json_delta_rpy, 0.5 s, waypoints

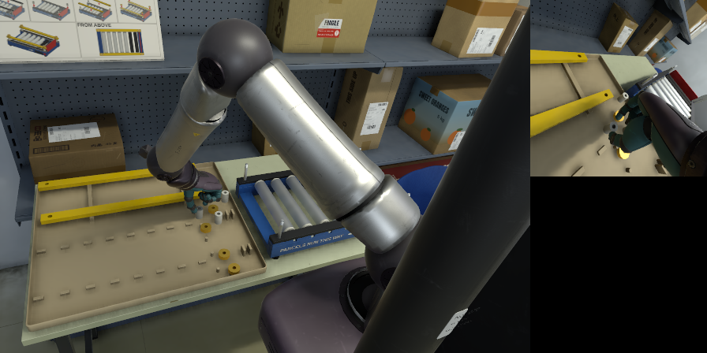R 562 145 45, 1 -3 -100, 50 -87 3, 14, tips 15 27 124, 15 67 125, 7 43 74, -9 40 66, -21 39 60. Base. Camera -157 358 710, 71 -38 -59, -39 -91 13

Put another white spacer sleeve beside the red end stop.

{"arm": {"position": {"x": -0.2, "y": 0.0, "z": -10.2}, "grip": 0.07, "thumb": {"thumb_x": 0.3, "thumb_y": 5.5, "thumb_z": 0.0}, "index": {"index_x": 0.0, "index_y": -5.3, "index_z": 0.0}, "middle": {"middle_x": -0.1, "middle_y": -0.5, "middle_z": -0.4}, "ring": {"ring_x": 0.0, "ring_y": 0.2, "ring_z": -0.1}, "little": {"little_x": 0.2, "little_y": 0.0, "little_z": 0.1}}}
